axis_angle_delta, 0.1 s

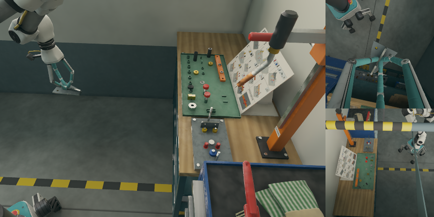R 197 -539 925, -5 -2 -100, 55 -84 -1, 1, tips 0 -9 199, 6 4 198, -2 4 199. Base. Camera -666 -381 1583, 52 -46 -72, -65 -76 2

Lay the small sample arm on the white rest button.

position: 0.0 0.1 1.8; rotation: -0.02 0.07 -1.00 6.5; gripper: 1.1; thumb: 0.0 1.6 -0.6; index: -1.6 -1.0 -0.7; middle: 1.6 -1.3 -1.0
base: 0.0 0.0 0.0
